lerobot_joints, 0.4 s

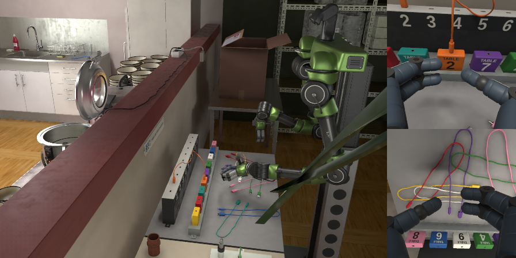R joints -7 -26 141 -41 -107 -107, 289 -259 188, 0 2 -100, -17 98 2, 25, tips 0 -22 130, 12 20 130, -12 20 130. L joints -17 -27 108 68 -25 28, 479 92 140, 94 1 -34, -1 -100 -5, 24, tips 0 21 130, 12 -20 131, -12 -20 131. Torso joints 717. Base. Camera 360 1747 1097, 15 -91 -39, -99 -17 1
{"right_j1.pos": -7.5, "right_j2.pos": -26.0, "right_j3.pos": 140.6, "right_j4.pos": -40.7, "right_j5.pos": -107.0, "right_j6.pos": -107.5, "right_grip.pos": 20, "right_thumb_x.pos": 0.0, "right_thumb_y.pos": -21.7, "right_thumb_z.pos": 129.7, "right_index_x.pos": 11.5, "right_index_y.pos": 20.2, "right_index_z.pos": 130.5, "right_middle_x.pos": -11.5, "right_middle_y.pos": 20.2, "right_middle_z.pos": 130.5, "left_j1.pos": -17.5, "left_j2.pos": -26.6, "left_j3.pos": 108.2, "left_j4.pos": 67.7, "left_j5.pos": -25.2, "left_j6.pos": 27.9, "left_grip.pos": 19, "left_thumb_x.pos": 0.0, "left_thumb_y.pos": 21.2, "left_thumb_z.pos": 129.9, "left_index_x.pos": 11.5, "left_index_y.pos": -20.4, "left_index_z.pos": 131.1, "left_middle_x.pos": -11.5, "left_middle_y.pos": -20.4, "left_middle_z.pos": 130.8, "t1.pos": 716.6, "forward.pos": 0.0, "left.pos": 0.0, "turn_left.pos": 0.0}

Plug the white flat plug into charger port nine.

{"right_j1.pos": -9.0, "right_j2.pos": -26.1, "right_j3.pos": 139.7, "right_j4.pos": -40.2, "right_j5.pos": -105.4, "right_j6.pos": -107.9, "right_grip.pos": 20, "right_thumb_x.pos": 0.0, "right_thumb_y.pos": -22.0, "right_thumb_z.pos": 129.8, "right_index_x.pos": 11.5, "right_index_y.pos": 20.7, "right_index_z.pos": 130.6, "right_middle_x.pos": -11.5, "right_middle_y.pos": 20.7, "right_middle_z.pos": 130.6, "left_j1.pos": -12.3, "left_j2.pos": -26.8, "left_j3.pos": 110.6, "left_j4.pos": 60.9, "left_j5.pos": -34.0, "left_j6.pos": 29.5, "left_grip.pos": 20, "left_thumb_x.pos": 0.0, "left_thumb_y.pos": 21.5, "left_thumb_z.pos": 130.2, "left_index_x.pos": 11.5, "left_index_y.pos": -20.5, "left_index_z.pos": 131.0, "left_middle_x.pos": -11.5, "left_middle_y.pos": -20.6, "left_middle_z.pos": 130.8, "t1.pos": 716.7, "forward.pos": 0.0, "left.pos": 0.0, "turn_left.pos": 0.0}
